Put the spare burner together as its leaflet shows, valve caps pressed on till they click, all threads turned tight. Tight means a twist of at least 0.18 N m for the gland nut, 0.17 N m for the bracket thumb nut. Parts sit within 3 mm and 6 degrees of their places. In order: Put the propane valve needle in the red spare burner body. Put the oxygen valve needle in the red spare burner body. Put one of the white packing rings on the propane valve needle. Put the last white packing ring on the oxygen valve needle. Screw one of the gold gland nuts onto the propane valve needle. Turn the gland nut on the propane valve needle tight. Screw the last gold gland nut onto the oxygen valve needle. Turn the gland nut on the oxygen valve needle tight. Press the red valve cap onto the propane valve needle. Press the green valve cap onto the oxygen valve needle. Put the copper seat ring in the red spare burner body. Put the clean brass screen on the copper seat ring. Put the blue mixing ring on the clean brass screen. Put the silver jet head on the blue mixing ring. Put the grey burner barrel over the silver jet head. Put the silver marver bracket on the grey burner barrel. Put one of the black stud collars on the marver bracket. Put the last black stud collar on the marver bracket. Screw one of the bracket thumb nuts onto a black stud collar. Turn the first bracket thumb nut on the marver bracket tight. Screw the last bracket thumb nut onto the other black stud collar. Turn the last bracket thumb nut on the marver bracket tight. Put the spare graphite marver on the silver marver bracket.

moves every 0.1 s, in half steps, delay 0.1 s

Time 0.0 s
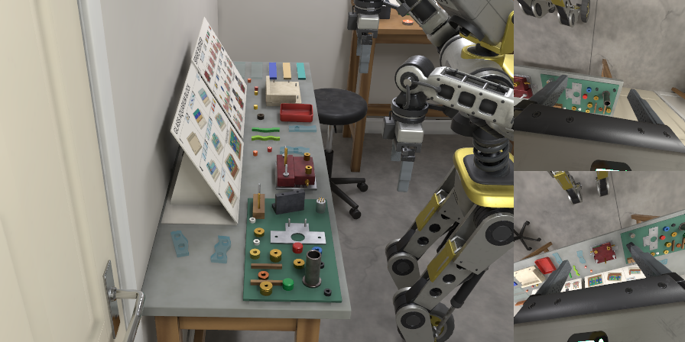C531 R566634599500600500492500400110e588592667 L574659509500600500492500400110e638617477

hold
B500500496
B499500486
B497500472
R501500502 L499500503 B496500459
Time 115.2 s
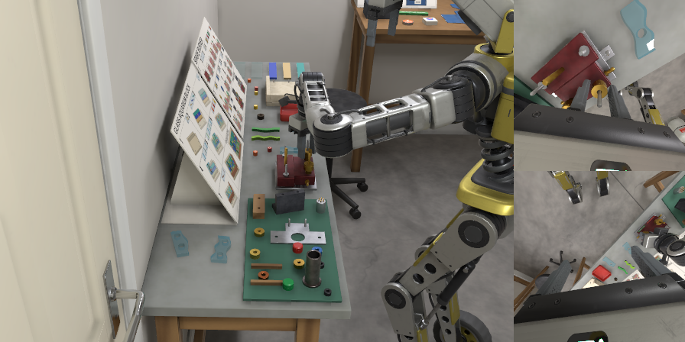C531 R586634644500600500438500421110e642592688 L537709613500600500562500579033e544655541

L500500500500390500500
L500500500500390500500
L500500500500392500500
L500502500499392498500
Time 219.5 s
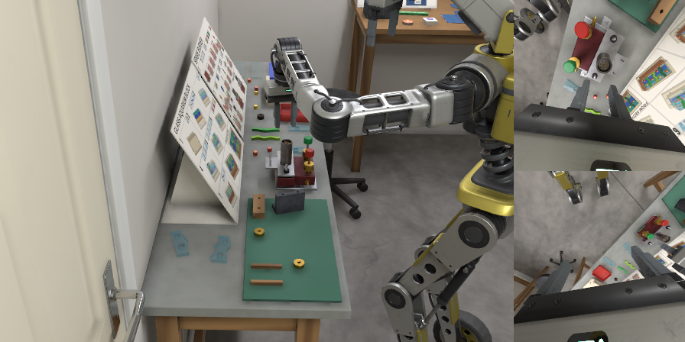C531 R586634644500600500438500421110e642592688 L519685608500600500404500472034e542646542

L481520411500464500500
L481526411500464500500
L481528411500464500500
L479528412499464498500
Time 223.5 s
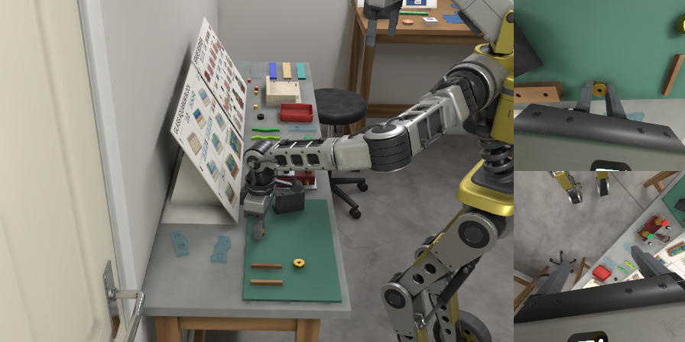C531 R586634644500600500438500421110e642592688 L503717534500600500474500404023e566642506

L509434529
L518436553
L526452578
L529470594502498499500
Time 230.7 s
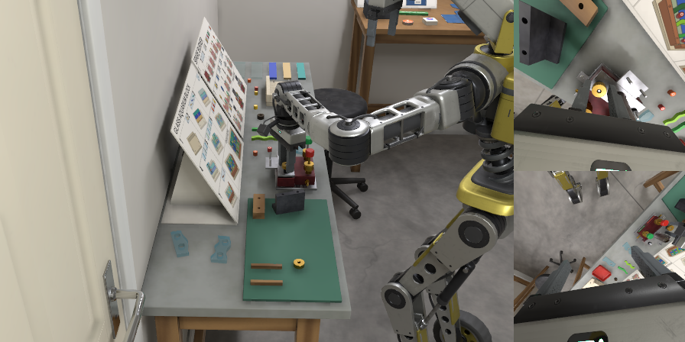C531 R586634644500600500438500421110e642592688 L521706592500600500437500578031e550650525

L500500500500392500500
L500500500500392500500e500498500
L500500500500390500500
L500500500500390500500
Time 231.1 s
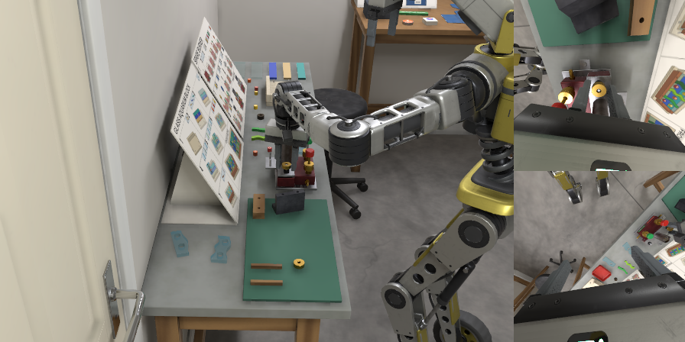C531 R586634644500600500438500421110e642592688 L521706592500600500400499509031e550650525

L500500500499392498500
L501498502499392498500
L500500500500390500500e499498503
L500500500500390500500
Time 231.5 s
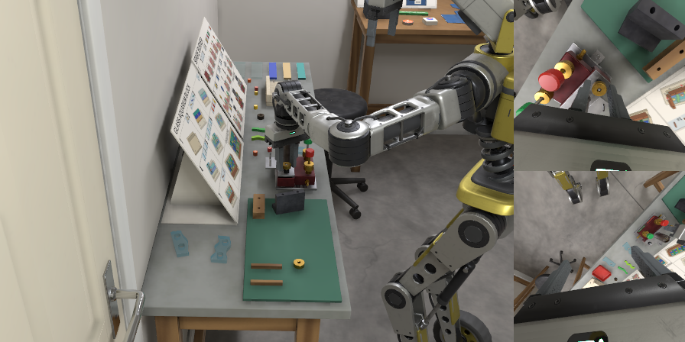C531 R586634644500600500438500421110e642592688 L521706592500600500425500434031e550650526

L500500500500392500500
L502500499500392500500
L500500500500392500500
L500500500500392500500e498494501
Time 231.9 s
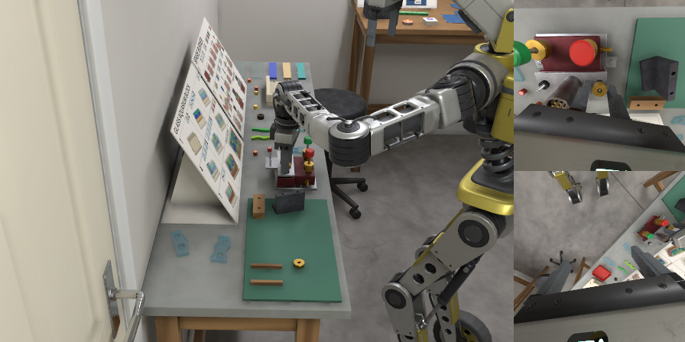C531 R586634644500600500438500421110e641592688 L521706592500600500505500400031e550651525

L500500500500390500500
L500498500500390500500
L500500500500392500500
L500500500500392500500
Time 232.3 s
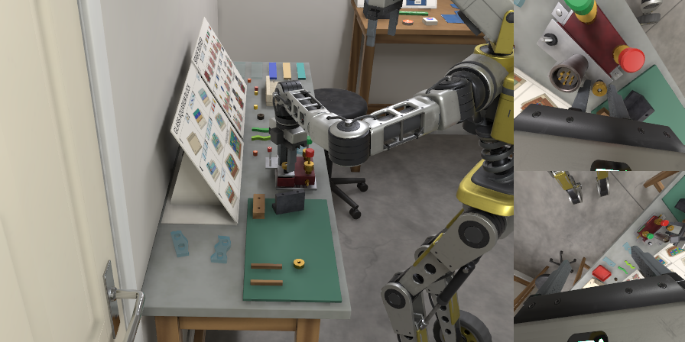C531 R586634644500600500438500421110e642592688 L521706592500600500569500428031e550650526

L500500500500390500500
L500500500500390500500
L500500500500416500500
L500500500500460500500
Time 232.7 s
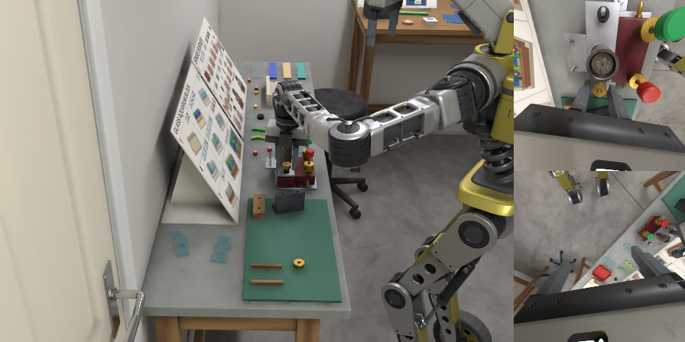C531 R586634644500600500438500421110e642592688 L521706592500600500600500497031e550651526

L500500500500490500500
hold
L500500500500500500469
hold
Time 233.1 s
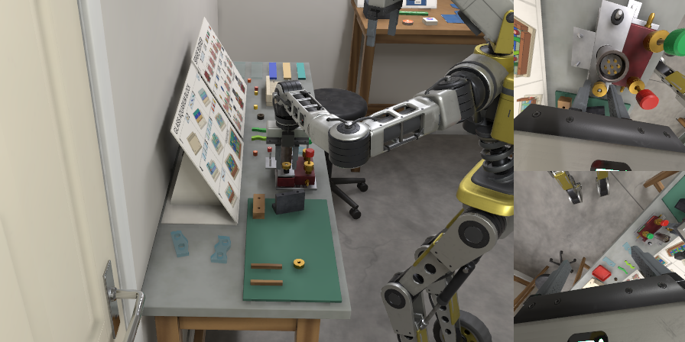C531 R586634644500600500438500421110e642592688 L521706592500600500600500498025e550651526

hold
hold
L498500501500524500500
L498500501500568500500
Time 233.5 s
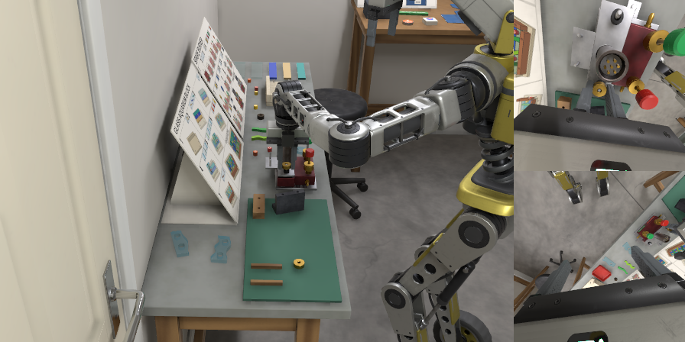C531 R586634644500600500438500421110e642592688 L521706592500600500600500492023e550651526

L498500501500598500500e499490498
L498500501500608500500
L498500501500610500500
L498500501502610499500
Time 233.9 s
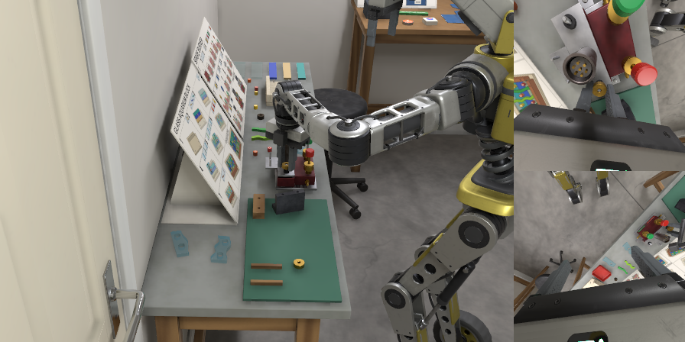C531 R586634644500600500438500421110e642592688 L521706592500600500567500426023e550650526

L498500501502610499500
L498500501500608500500
L498500501501608502500
L498500501503610501500
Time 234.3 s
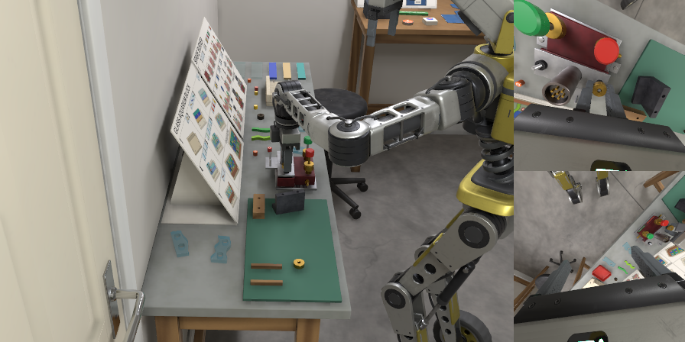C531 R586634644500600500438500421110e642592688 L521706591500600500492500400023e550650526

L498500501500610500500
L498500501500608500500
L498500501502608499500e501494497
L498500501503610501500
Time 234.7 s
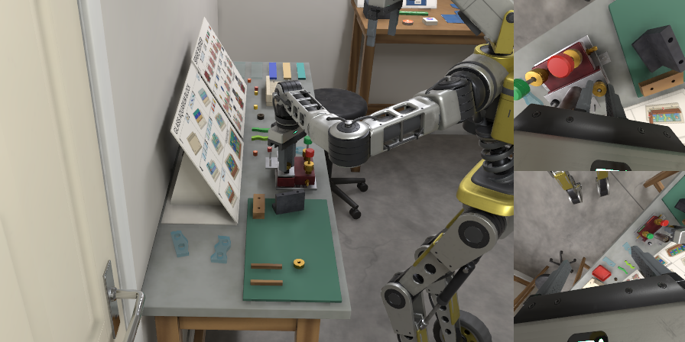C531 R586634644500600500438500421110e642592688 L521706591500600500423500437023e550650526

L498500501501610502500
L498500501500608500500
L498500501500608500500
L498500501501608502500
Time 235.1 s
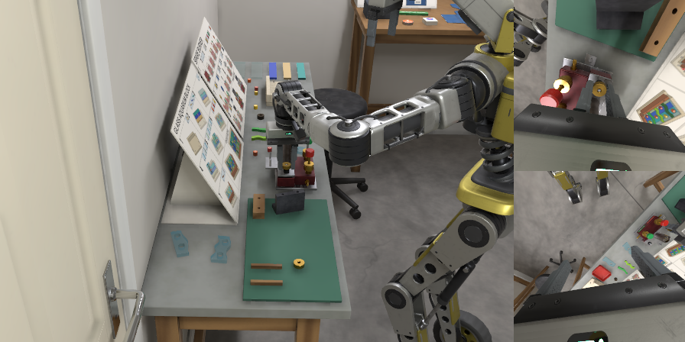C531 R586634644500600500438500421110e641592688 L521706591500600500401500512023e550650525

L498500501500610500500e499492498
L498500501500610500500
L498500501501608502500
L498500501501608502500
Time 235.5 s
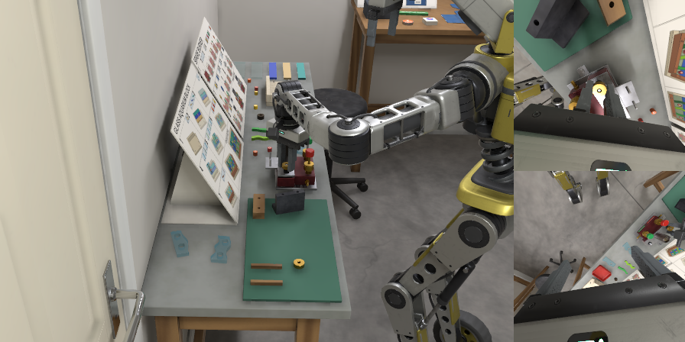C531 R586634644500600500438500421110e642592688 L521706591500600500440500580023e550649525

L498500501500610500500
L498500501500610500500
L500500500502608499500
L500500500500608500500
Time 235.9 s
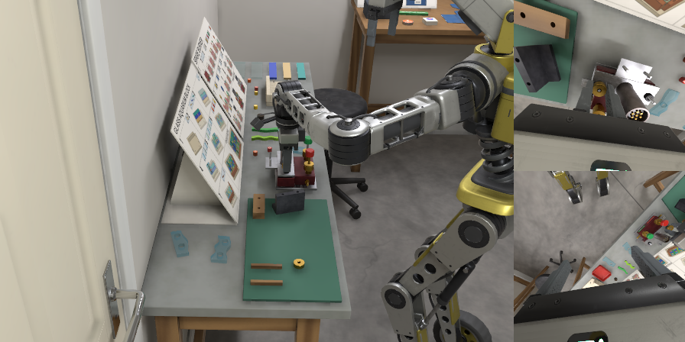C531 R586634644500600500438500421110e642592688 L521706591500600500517500599023e550650526

L500500500500610500500
L500500500502610499500e499490498
L500500500502584499500
L500500500500542500500
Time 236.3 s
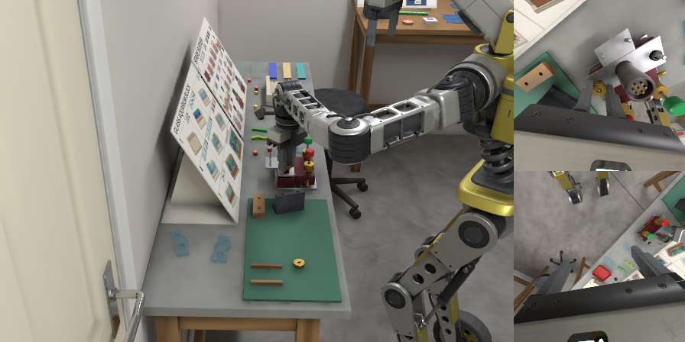C531 R586634644500600500438500421110e642592688 L521706592500600500579500561023e550648525

hold
hold
L500500500500500500510
L500500500500500500509
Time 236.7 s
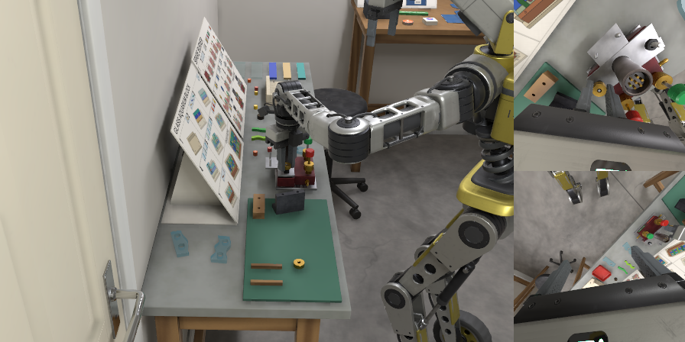C531 R586634644500600500438500421110e642592688 L521706592500600500582500557033e550649525

L500500500500492500500
L500500500500454500500
L500500500500414500500
L500500500500396500500
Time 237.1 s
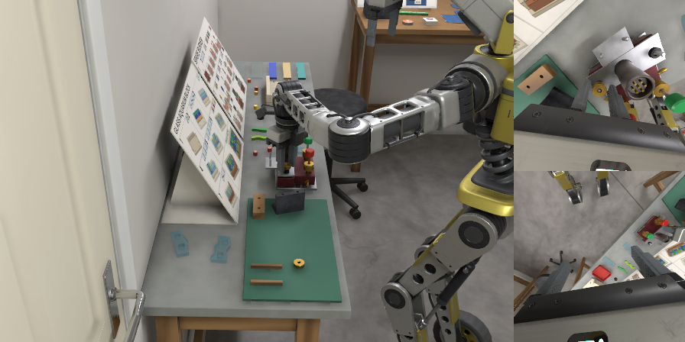C531 R586634644500600500438500421110e642592688 L521706592500600500559500580032e550649525

L500500500500392500500
L500500500500392500500
L500500500500392500500
L500500500500390500500
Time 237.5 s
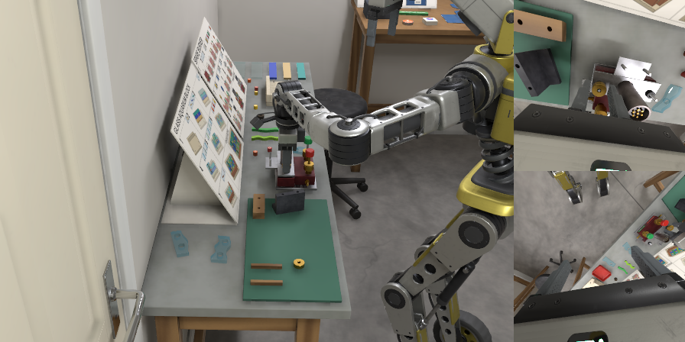C531 R586634644500600500438500421110e642592688 L521706592500600500474500596032e550650525

L500502500500390500500
L500500500500392500500e499496503
L500500500500392500500
L500500500500390500500
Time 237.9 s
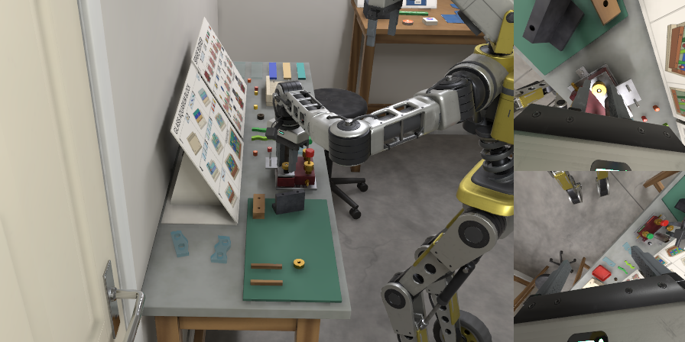C531 R586634644500600500438500421110e642592688 L521706592500600500417500556032e550649525

L500500500499390498500
L500500500499392498500
L500500500500392500500
L500500500500392500500
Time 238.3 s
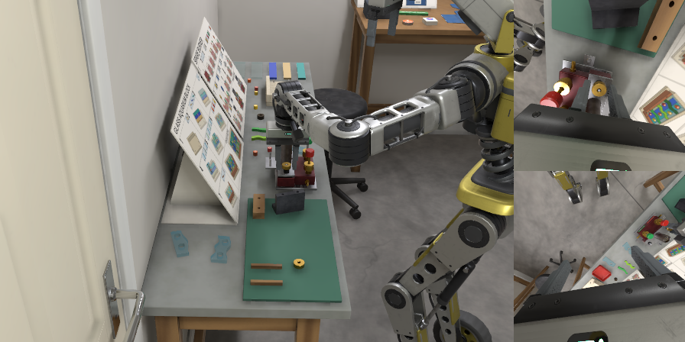C531 R586634644500600500438500421110e642592688 L521706592500600500402500479032e550650525

L500500500500390500500e499498503
L500500500500390500500
L500500500500392500500
L502500499499392498500
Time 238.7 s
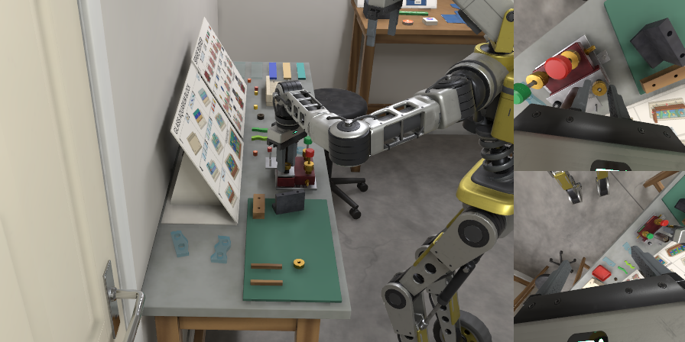C531 R586634644500600500438500421110e641592688 L521706592500600500448500415032e550650525

L500500500500392500500
L498500501500390500500e498494501
L500500500500390500500
L500498500500392500500
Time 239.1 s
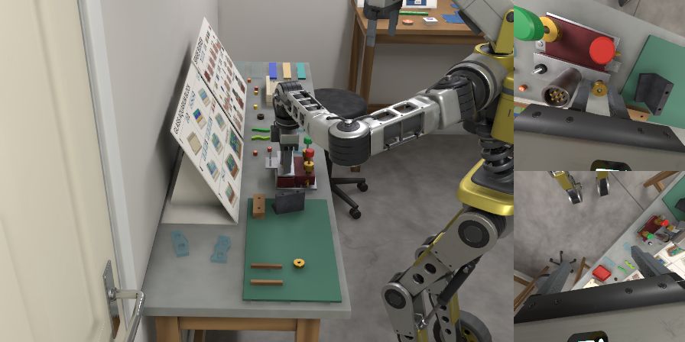C531 R586634644500600500438500421110e642592688 L521706592500600500526500403032e550650526

L502500499500392500500
L500502500500392500500
L500500500500392500500
L500500500500390500500
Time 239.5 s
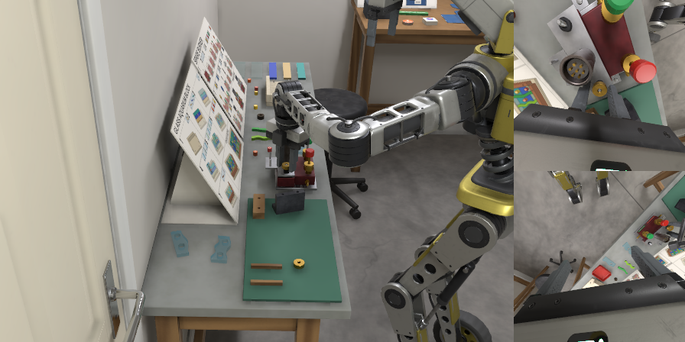C531 R586634644500600500438500421110e642592688 L521706592500600500587500451032e550651525

L500500500500398500500
L500500500500436500500
L500500500500476500500
hold
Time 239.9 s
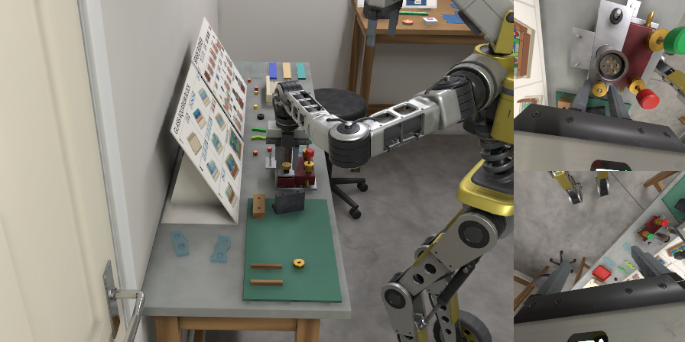C531 R586634644500600500438500421110e642592688 L521706591500600500600500499032e550651525

L500500500500500500468
hold
hold
hold
L498500501500508500500
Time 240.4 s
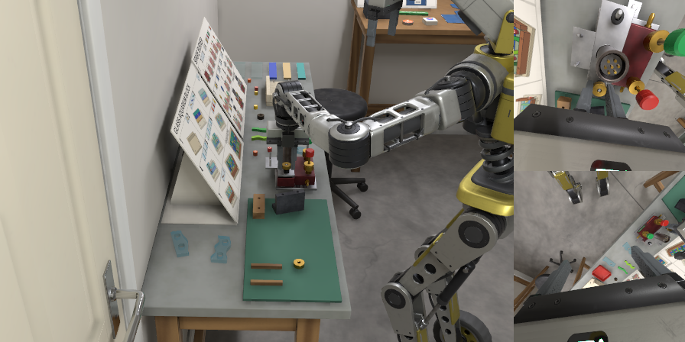C531 R586634644500600500438500421110e642592688 L521706592500600500600500499023e550651525

L498500501500546500500
L498500501500586500500e498490501
L498500501500606500500
L498500501500608500500
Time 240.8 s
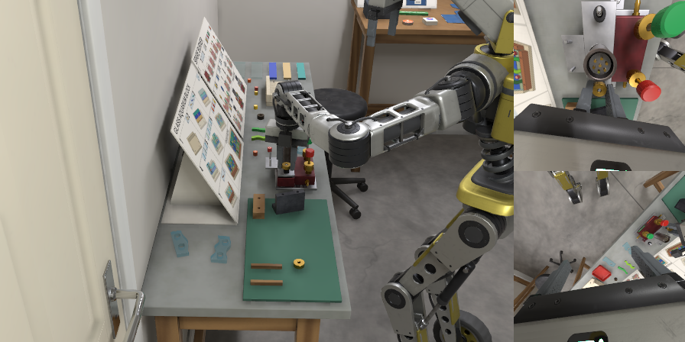C531 R586634644500600500438500421110e642592688 L521706591500600500591500458023e550650526

L498500501500610500500
L498500501500610500500
L498500501500610500500
L498500501502610499500
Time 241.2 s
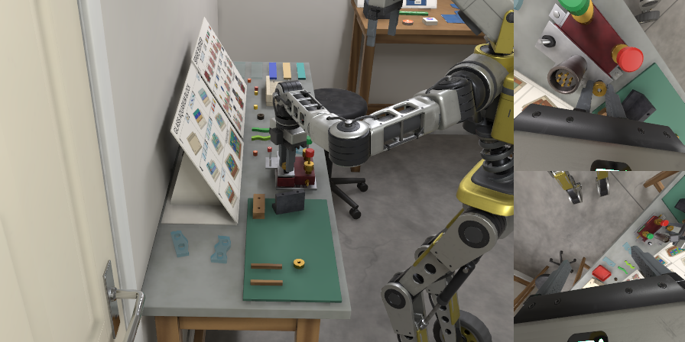C531 R586634644500600500438500421110e642592688 L521706591500600500523500403023e550651526

L498500501502610499500
L498500501500610500500
L498500501501610502500e500496500
L498500501500608500500
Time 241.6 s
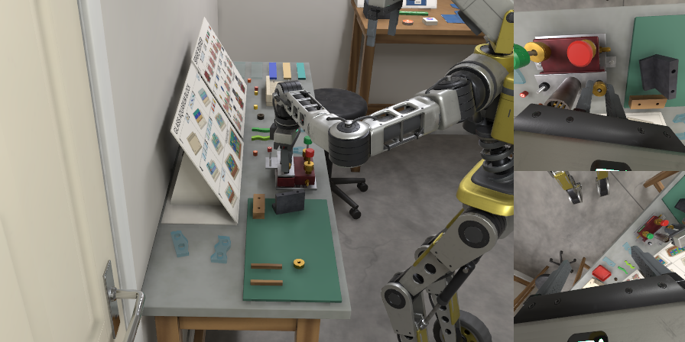C531 R586634644500600500438500421110e642592688 L521706591500600500454500411023e550650525

L498500501500608500500
L498500501500610500500
L498500501502610499500
L498500501502608499500e499490498
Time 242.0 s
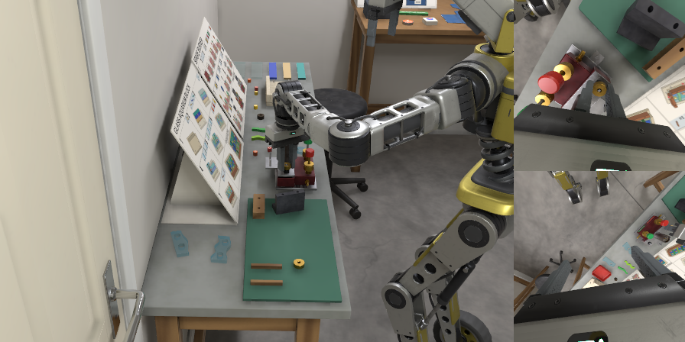C531 R586634644500600500438500421110e642592688 L521707591500600499404500473023e550650526

L498500501502608499500
L498500501500610500500
L498500501500610500500
L498500501500608500500
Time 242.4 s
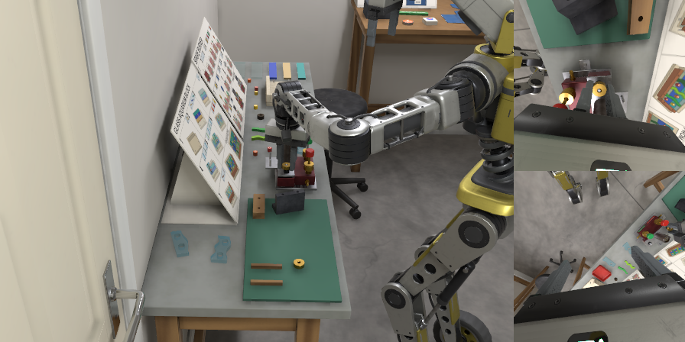C531 R586634644500600500438500421110e642592688 L521707591500600500414500551022e550649525

L498500501500608500500
L498500501500610500500
L498500501500610500500
L498500501502608499500
